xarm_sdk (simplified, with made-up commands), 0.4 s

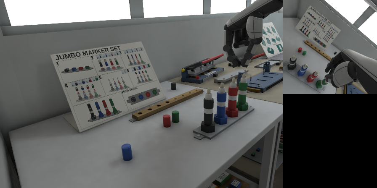R 495 6 1038, 0 0 -100, 97 23 0, 4, tips 22 54 177, 33 80 178, 9 79 178, -14 59 91, -31 55 84. Base. Camera 60 553 1167, 87 -37 -32, -42 -90 -10
arm.set_servo_cartesian([495.0, 6.2, 1037.7, 180.0, 0.3, 103.0])
arm.set_gripper_position(26)
arm.move_thumb(21.6, 53.7, 176.7)
arm.move_index(33.4, 79.7, 178.0)
arm.move_middle(8.6, 78.6, 178.2)
arm.move_ring(-13.9, 59.2, 90.6)
arm.move_little(-30.6, 55.2, 84.4)
base.move(0.0, 0.0, 0.0)

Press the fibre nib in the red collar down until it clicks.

arm.set_servo_cartesian([489.0, 36.7, 1029.5, 179.9, 0.2, 103.1])
arm.set_gripper_position(27)
arm.move_thumb(21.6, 53.5, 176.7)
arm.move_index(33.5, 79.5, 178.1)
arm.move_middle(8.7, 78.6, 178.3)
arm.move_ring(-13.9, 58.1, 92.3)
arm.move_little(-29.8, 55.8, 83.8)
base.move(0.1, 0.1, 0.0)
